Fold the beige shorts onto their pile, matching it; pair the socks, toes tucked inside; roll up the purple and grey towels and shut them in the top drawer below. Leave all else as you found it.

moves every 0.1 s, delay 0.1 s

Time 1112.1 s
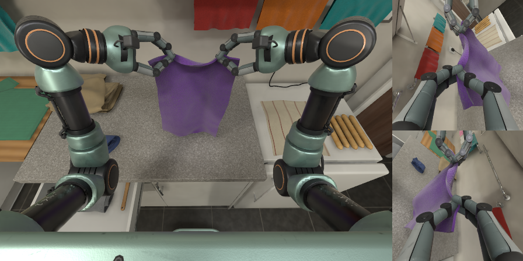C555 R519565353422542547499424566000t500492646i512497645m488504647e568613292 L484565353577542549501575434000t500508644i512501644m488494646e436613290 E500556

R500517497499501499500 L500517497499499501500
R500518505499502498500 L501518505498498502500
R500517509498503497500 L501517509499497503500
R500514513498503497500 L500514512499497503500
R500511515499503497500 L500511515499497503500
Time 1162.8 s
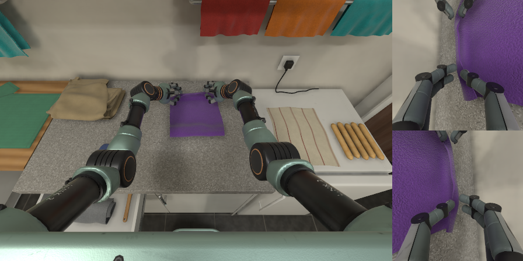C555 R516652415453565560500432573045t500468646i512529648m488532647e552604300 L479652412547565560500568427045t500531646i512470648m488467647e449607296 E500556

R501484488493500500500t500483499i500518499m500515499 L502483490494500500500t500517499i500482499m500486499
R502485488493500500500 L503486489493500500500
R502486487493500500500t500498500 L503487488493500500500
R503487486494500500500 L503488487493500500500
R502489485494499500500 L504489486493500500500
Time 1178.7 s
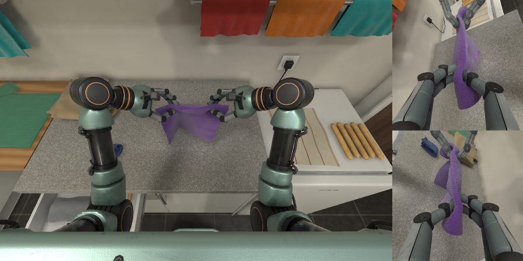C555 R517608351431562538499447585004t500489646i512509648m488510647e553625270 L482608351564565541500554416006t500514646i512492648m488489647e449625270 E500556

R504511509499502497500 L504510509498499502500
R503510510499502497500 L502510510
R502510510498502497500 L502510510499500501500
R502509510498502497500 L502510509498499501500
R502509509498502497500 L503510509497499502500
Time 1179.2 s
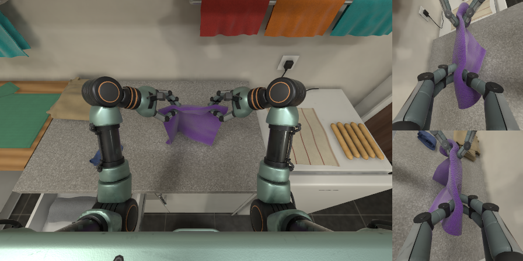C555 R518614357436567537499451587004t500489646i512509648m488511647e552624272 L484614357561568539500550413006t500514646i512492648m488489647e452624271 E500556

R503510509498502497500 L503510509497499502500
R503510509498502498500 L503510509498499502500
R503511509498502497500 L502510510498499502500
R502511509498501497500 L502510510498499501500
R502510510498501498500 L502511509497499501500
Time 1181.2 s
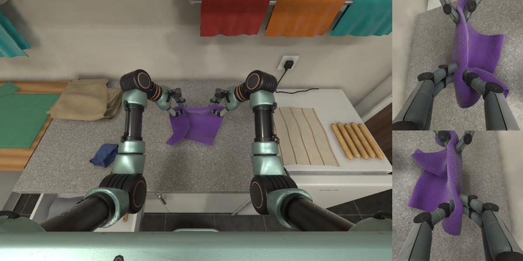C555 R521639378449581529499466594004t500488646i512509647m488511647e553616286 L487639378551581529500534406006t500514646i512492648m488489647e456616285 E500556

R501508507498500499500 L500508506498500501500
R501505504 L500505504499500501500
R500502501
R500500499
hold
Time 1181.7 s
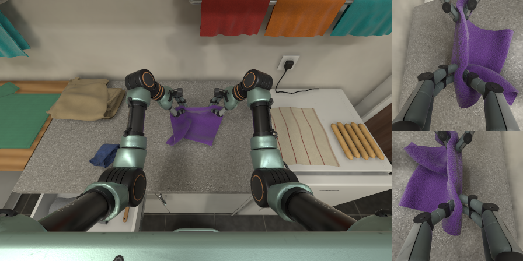C555 R521643381450582527499469595004t500488646i512509647m488511647e553615288 L487643381550582527500531405006t500514646i512492648m488489647e455614287 E500556

hold
hold
R500496496502500500500 L499496497501500500500
R500492493504500501500 L499492493503500499500
R500488489505500501500 L499487489506500499500
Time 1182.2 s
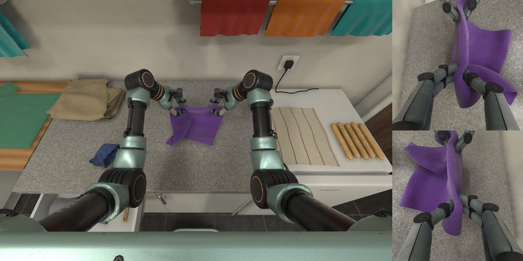C555 R521641380449581529499466594004t500488646i512509647m488511647e553616286 L487641380550581529500533406006t500514646i512492648m488489647e455615286 E500556

R500484488507499501500 L498485487507501498500
R499484487508499502500 L498484487507501498500
R499484487508499502500 L498484487508501498500
R499485487507499502500 L499484488508501498500
R499484487507499502500 L498485487508501498500
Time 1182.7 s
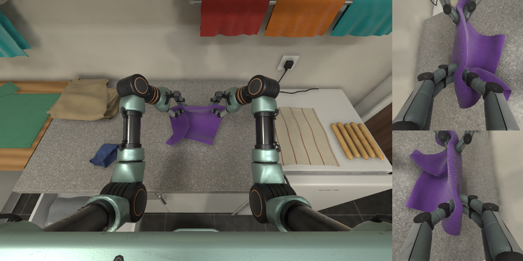C555 R520633374446575539499453588004t500489646i512509647m488511647e552621278 L486633374554575540500547412006t500514646i512492648m488489647e456620278 E500556

R499485487507499502500 L498485487507501498500
R499485487508499502500 L498484487507501498500
R499485487508499502500 L499484487507501498500
R500485486507498503500 L499485486507501499500
R500485487506497503500 L499485486507502499500
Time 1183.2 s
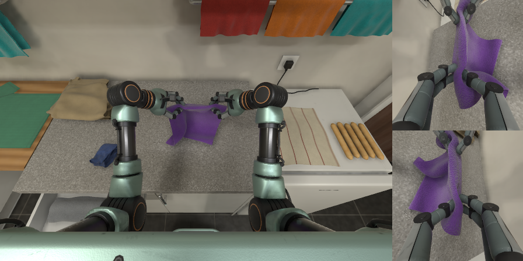C555 R520626368442567547500443582004t500489646i512509647m488511647e552624271 L486626368556568547500557418006t500514646i512492648m488489647e457623270 E500556

R500485487506497503500 L499485487507502498500
R499485487506498503500 L498486487507501498500
R499485487507498502500 L498485486507501499500
R499485486507498502500 L498485486506501499500
R499485486507498502500 L499485486507502498500
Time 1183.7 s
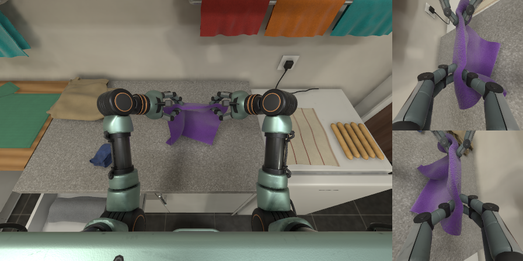C555 R519618362438559552499434575004t500489646i512509648m488511647e553626264 L485618362559561554500566425006t500513646i512492648m488489647e457626264 E500556

R499486486507498502500 L499486487507502498500
R500485487508498502500 L499485487507502498500
R500485487508498502500 L499484487508501499500
R500485487508498501500 L499484487509501499500
R500484487509499501500 L499484487509501499500
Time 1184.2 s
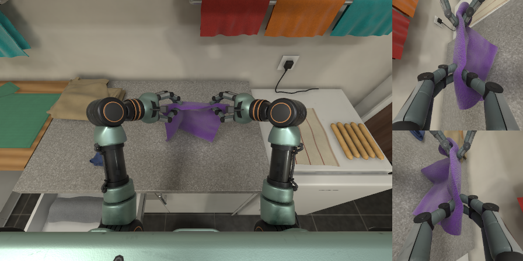C555 R519611356434550557499424565004t500489646i512509648m488511647e554628258 L485611356562551560500576435006t500513645i512492648m488489647e456628257 E500556

R500484487509499502500 L499485487509501499500
R499484487510498501500 L499484487509502499500
R500485489510498501500i500488495 L499485488510502499500
R500488491508499501500 L499488491509501499500
R500492493506500501500 L500492494506500499500
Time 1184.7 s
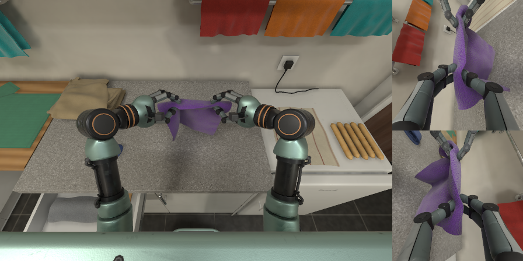C555 R519603351432539562499415552004t500489646i512510648m488511647e555629251 L485603350564540566500585448005t500513645i512492648m488489647e455629250 E500556

R500495496 L500495497
hold
hold
L500499499
hold
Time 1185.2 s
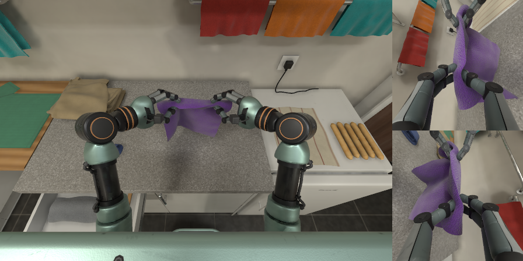C555 R519602350432537563500413550004t500489645i512510648m488511647e554629250 L485602350564539567500586450005t500513645i512492648m488489647e455629249 E500556

hold
hold
hold
hold
hold
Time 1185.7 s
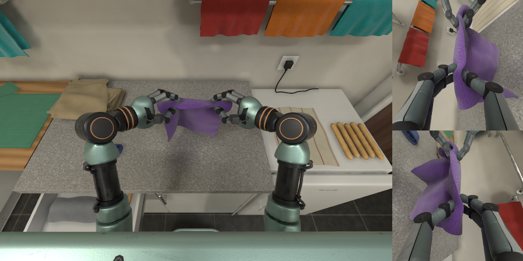C555 R519602350432537563500413550004t500489645i512510648m488511647e554629250 L485602350564539567500586450005t500513645i512492648m488489647e455629249 E500556

hold
hold
hold
hold
hold
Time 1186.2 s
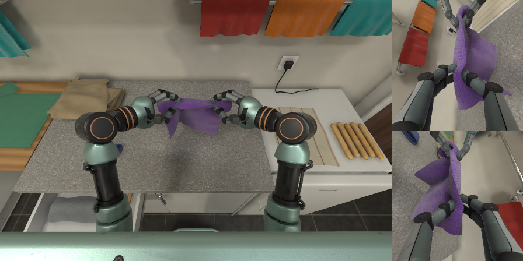C555 R519602350432537563500413550004t500489645i512510648m488511647e554629250 L485602350564539567500586450005t500513645i512492648m488489647e455629249 E500556

hold
hold
hold
hold
hold
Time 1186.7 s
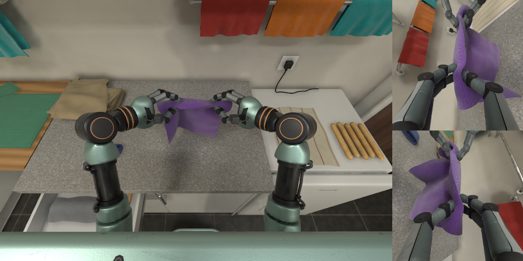C555 R519602350432537563500413550004t500489645i512510648m488511647e554629250 L485602350564539567500586450005t500513645i512492648m488489647e455629249 E500556

hold
hold
hold
hold
hold
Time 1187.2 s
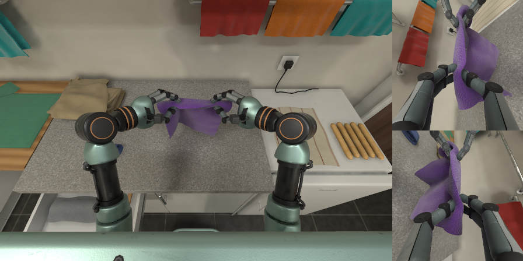C555 R519602350432537563500413550004t500489645i512510648m488511647e554629250 L485602350564539567500586450005t500513645i512492648m488489647e455629249 E500556

hold
hold
hold
hold
hold
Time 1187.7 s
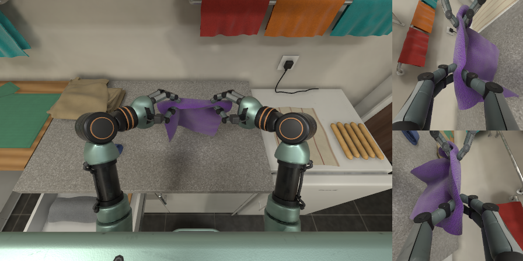C555 R519602350432537563500413550004t500489645i512510648m488511647e554629250 L485602350564539567500586450005t500513645i512492648m488489647e455629249 E500556

hold
hold
hold
hold
hold
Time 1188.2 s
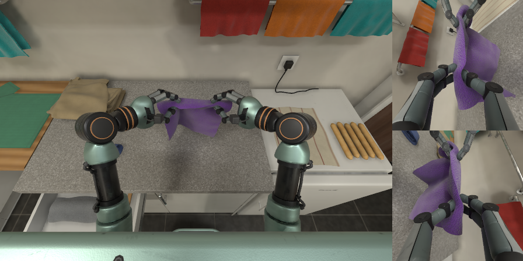C555 R519602350432537563500413550004t500489645i512510648m488511647e554629250 L485602350564539567500586450005t500513645i512492648m488489647e455629249 E500556

hold
hold
hold
hold
hold
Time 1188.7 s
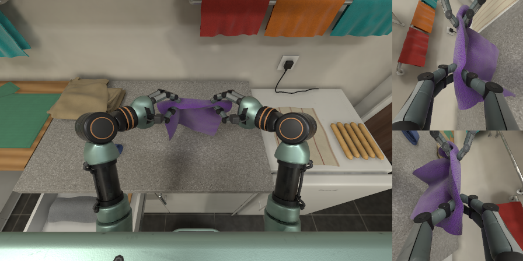C555 R519602350432537563500413550004t500489645i512510648m488511647e554629250 L485602350564539567500586450005t500513645i512492648m488489647e455629249 E500556

hold
hold
hold
hold
hold
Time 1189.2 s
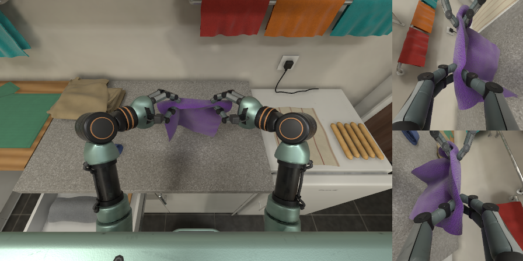C555 R519602350432537563500413550004t500489645i512510648m488511647e554629250 L485602350564539567500586450005t500513645i512492648m488489647e455629249 E500556

hold
hold
hold
hold
hold
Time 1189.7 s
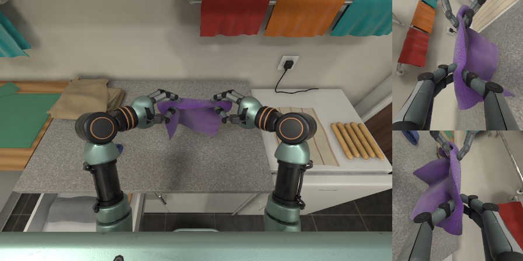C555 R519602350432537563500413550004t500489645i512510648m488511647e554629250 L485602350564539567500586450005t500513645i512492648m488489647e455629249 E500556

hold
hold
hold
hold
hold
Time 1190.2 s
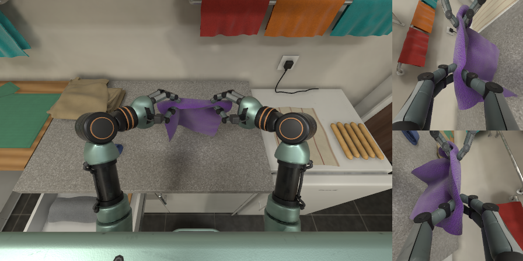C555 R519602350432537563500413550004t500489645i512510648m488511647e554629250 L485602350564539567500586450005t500513645i512492648m488489647e455629249 E500556

hold
hold
hold
B499500500
B491500500
B479500500
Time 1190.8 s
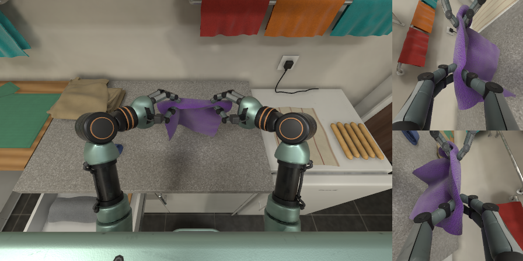C555 R519602350432537563500413550004t500489645i512510648m488511647e554629249 L485602350564539567500586450005t500513645i512492648m488489647e455629248 E500556

B465500500
B453499499
B444499499
B438499500
B436500500
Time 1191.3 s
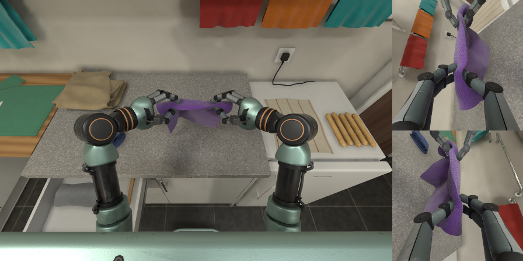C555 R519602349432536564500413550004t500489645i512510648m488511647e554629246 L485602349564539567500586450005t500513645i512492648m488489647e456629245 E500556

B436499499
B440499499
B448499500
B457500500
R500500502 B468500500
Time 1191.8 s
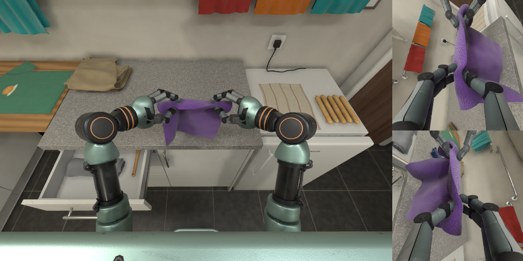C555 R519602351432536564500413550004t500489645i512510648m488511647e554629249 L485602350564538567500587450005t500513645i512492648m488489647e455629249 E500556

B481500500
L499501503500501500500
hold
hold
hold
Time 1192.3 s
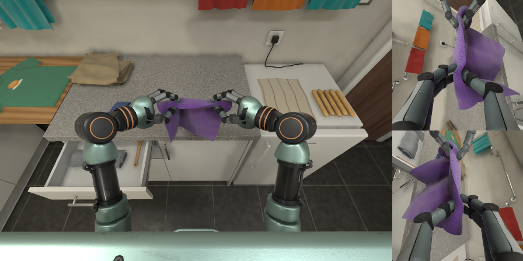C555 R519602350432537564500413550004t500489645i512510648m488511647e554629250 L485602350564539566500586450005t500513645i512492648m488489647e454629249 E500556

hold
hold
hold
R500500500 L500499500
hold
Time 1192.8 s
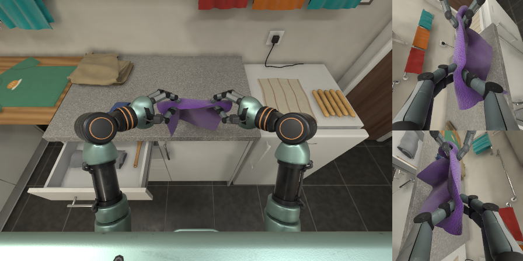C555 R519602350432536564500413550004t500489645i512510648m488511647e554629250 L485602350564539566500587450005t500513645i512492648m488489647e454629250 E500556

hold
hold
R500498498
hold
hold
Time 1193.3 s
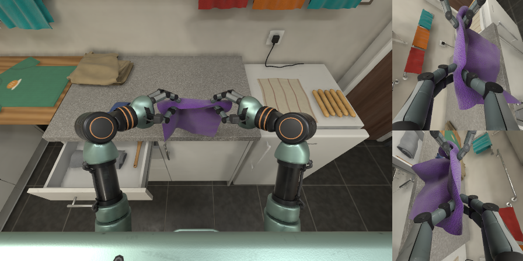C555 R519602350432537563500413550004t500489645i512510648m488511647e554629250 L485602350564539566500587450005t500513645i512492648m488489647e454629249 E500556

hold
hold
hold
hold
hold
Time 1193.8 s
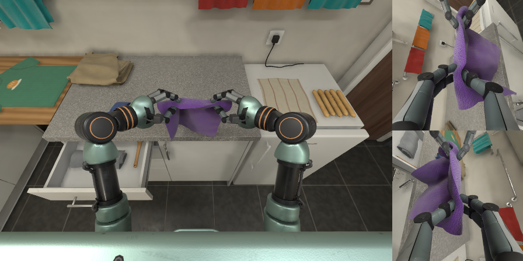C555 R519602350432537563500413550004t500489645i512510648m488511647e554629250 L485602350564539566500586450005t500513645i512492648m488489647e454629249 E500556

hold
hold
hold
hold
hold
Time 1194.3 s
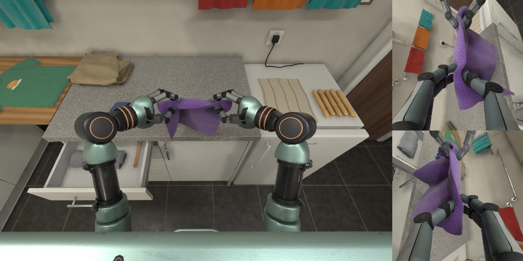C555 R519602350432537563500413550004t500489645i512510648m488511647e554629250 L485602350564539566500586450005t500513645i512492648m488489647e454629249 E500556

R500503497499500500500 L500504498499500500500
R500508496498501499500 L500509496498499500500
R500514495496501499500 L499514495497499501500
R500517494496501499500 L499517494496499501500
R500520494495501499500 L500519494495499501500
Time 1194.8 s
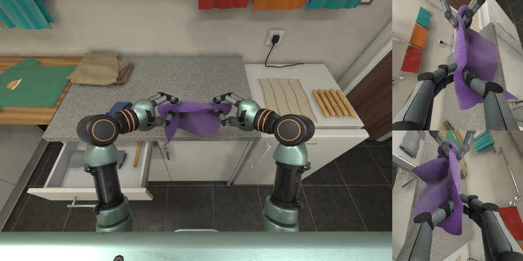C555 R519607349433540562500416554004t500489645i512510648m488511647e553629247 L484607349563541565500585447005t500513645i512492648m488489647e455629246 E500556

R500520495495500500500 L500520495495499500500
R501519496495500500500 L500519496495499500500
R501520497495501499500 L500520497495499500500
R500520498496501499500 L500520498496499500500
R500520499496500499500 L499520499496500501500
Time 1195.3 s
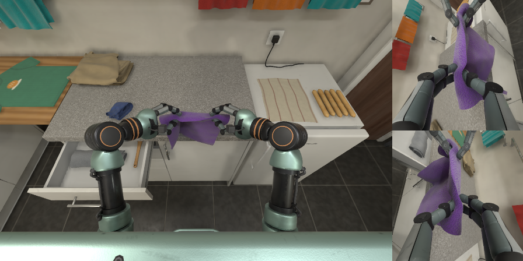C555 R519618347434546560500421561004t500489645i512510648m488511647e552629243 L485618347562547563501579439005t500513645i512492648m488489647e456629241 E500556

R501519499496501499500 L500520499496500501500
R501520499496501499500 L500520499496499501500
R501520499496501499500 L500520499496499500500
R501520499496501499500 L500520499496500500500
R501519499496501499500 L500520499496500500500
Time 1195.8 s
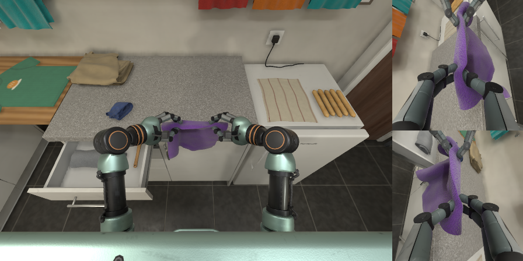C555 R519629347436551557499425567004t500489646i512509648m488511647e552629241 L485629347561552559501575434005t500513645i512492648m488489647e455629239 E500556

R500519499496501499500 L500519499496499501500
R501516499497501499500 L500515499497499501500
R501510499 L501510499498500500500
R501504498 L500504499499500500500
R500501498
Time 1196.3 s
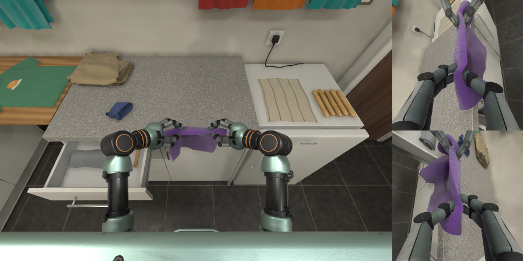C555 R519637347437555555499429570004t500489646i512509648m488511647e552629239 L485637347561556557501571430005t500513645i512492648m488489647e455629238 E500556

hold
L500499498
hold
hold
hold
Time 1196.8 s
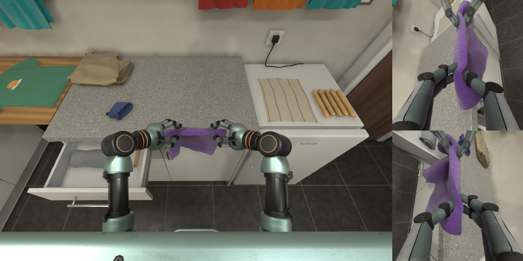C555 R519637347437555555499429570004t500489646i512509648m488511647e552629239 L485637347560556557501571430005t500513645i512492648m488489647e456629238 E500556

hold
hold
hold
hold
hold
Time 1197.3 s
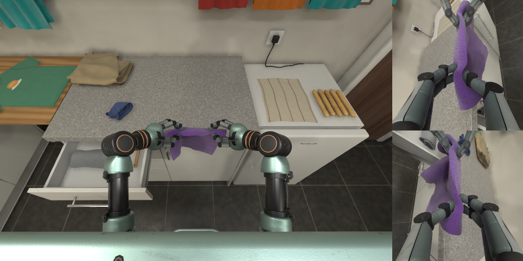C555 R519637347437555555499429570004t500489646i512509648m488511647e552629239 L485637347560556557501571430005t500513645i512492648m488489647e456629238 E500556

hold
hold
hold
hold
hold
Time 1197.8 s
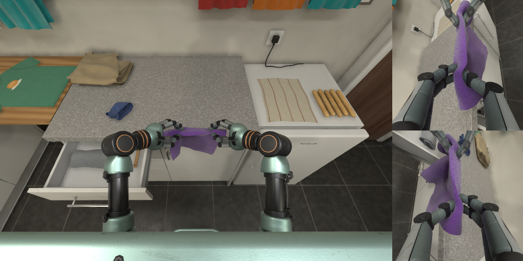C555 R519637347437555555499429570004t500489646i512509648m488511647e552629239 L485637347560556557501571429005t500513645i512492648m488489647e456629238 E500556

R500502499499501500500 L500502500
R500505500499501499500 L500505500499500500500
R500509500498500499500 L499509500
R500511501 L499511500499499501500
R501513502498501500500 L500513501498499501500
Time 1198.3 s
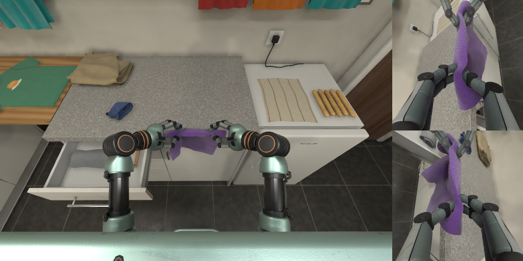C555 R519640348438557554499430572004t500489646i512509648m488511647e552629240 L485640348560557556501570429005t500513645i512492648m488489647e455629238 E500556

R501513502 L500513502498499501500
R500512503498501499500 L500512503498499501500
R500512504498501499500 L500512504498499501500
R500512505498501499500 L500512505498499501500
R501512505498501499500 L500511505497499501500
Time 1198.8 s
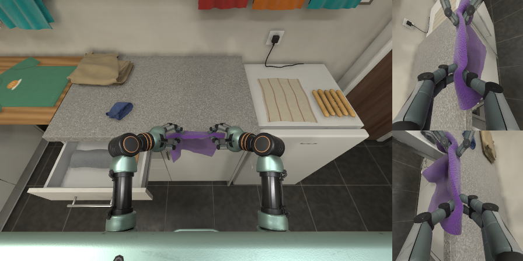C555 R519648350439559553500433574004t500489646i512509648m488511647e552629241 L485648350558560555501567426005t500513645i512492648m488489647e456629240 E500556

R500510506497501499500 L500510506
R500510507497501499500 L500510507497500501500
R500509508497501498500 L500509508497499501500
R501508509497501498500 L500508509497499501500
R501506510497501499500 L500507510498499501500
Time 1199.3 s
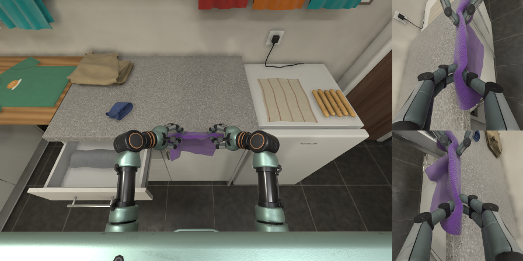C555 R519654354442563551499436577004t500489646i512509648m488511647e552629246 L485653353557563553501564423005t500513646i512493648m488489647e456629245 E500556

R501506511497501499500 L500505511497499501500
R501504512497501498500 L500504512497499501500
R500503512497501498500 L500503513496499501500
R500502512497501499500 L500502513496500501500
R501501513497502499500 L500501512497500501500
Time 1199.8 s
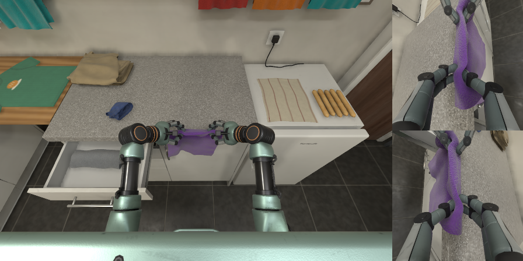C555 R519657360444567548499441581004t500489646i512509648m488511647e552628254 L485657360555567549501559419005t500513646i512493647m488489647e455628253 E500556

R501501513496501498500 L500501512497499501500
R500500513497501498500 L500501513497499501500
R500500513497501499500 L500500513497499501500
R501499513497501499500 L500499513497499501500
R501499513497501498500 L500499513497499502500
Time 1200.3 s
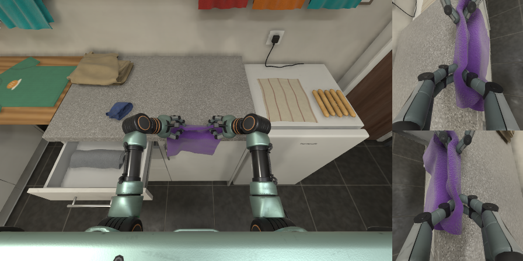C555 R520658368446572545499446584004t500489646i512509648m488511647e552627263 L486658368553571546501554416005t500513646i512493647m488489647e455626262 E500556

R500499513497502498500 L500498514497499502500
R500499513498502498500 L500498513497499502500
R500498513498502497500 L499498513498498503500
R500498513498501497500 L500499512498498503500
R501498513498501498500 L500498513
